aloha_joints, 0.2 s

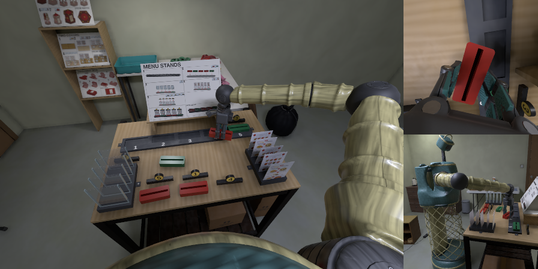R joints 97 58 70 104 91 76 -11, 728 -345 49, 0 0 -100, 83 -56 0, 49. Torso joints 691. Base. Head -19 44. Camera 128 -28 677, 68 -23 -69, -32 -95 0
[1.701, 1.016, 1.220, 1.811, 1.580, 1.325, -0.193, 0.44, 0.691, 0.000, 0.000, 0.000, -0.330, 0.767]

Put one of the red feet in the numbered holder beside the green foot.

[1.672, 0.986, 1.252, 1.751, 1.583, 1.334, -0.465, 0.32, 0.694, 0.000, 0.000, 0.000, -0.330, 0.767]
